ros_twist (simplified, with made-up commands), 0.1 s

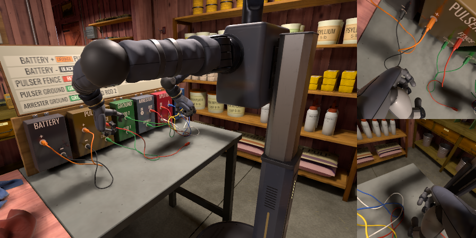R 396 -38 147, 37 -23 -90, -82 -53 -20, 17, tips 16 25 106, 17 70 107, 7 43 74, -10 40 64, -21 39 58. L 415 351 193, -20 -84 -51, -27 -45 85, 16, tips 17 -25 106, 17 -69 107, 6 -43 74, -10 -40 66, -22 -39 59. Base. Camera -266 779 471, 62 -72 -31, -76 -65 -2

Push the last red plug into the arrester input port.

right_twist: {linear: {x: -0.130, y: 0.139, z: -0.190}, angular: {x: -0.21, y: 0.21, z: -0.73}}
right_gripper: {position: 0.017}
right_thumb: {thumb_x: 0.000, thumb_y: 0.000, thumb_z: 0.000}
right_index: {index_x: 0.000, index_y: 0.000, index_z: 0.000}
right_middle: {middle_x: 0.000, middle_y: 0.000, middle_z: 0.000}
right_ring: {ring_x: 0.000, ring_y: 0.000, ring_z: 0.000}
right_little: {little_x: 0.000, little_y: 0.000, little_z: 0.000}
left_twist: {linear: {x: -0.012, y: 0.001, z: 0.008}, angular: {x: -0.03, y: 0.04, z: -0.14}}
left_gripper: {position: 0.016}
left_thumb: {thumb_x: 0.000, thumb_y: 0.000, thumb_z: 0.000}
left_index: {index_x: 0.000, index_y: 0.000, index_z: 0.000}
left_middle: {middle_x: 0.000, middle_y: 0.000, middle_z: 0.000}
left_ring: {ring_x: 0.000, ring_y: 0.000, ring_z: 0.000}
left_little: {little_x: 0.000, little_y: 0.000, little_z: 0.000}
cmd_vel: {linear: {x: 0.000, y: 0.000}, angular: {z: 0.00}}
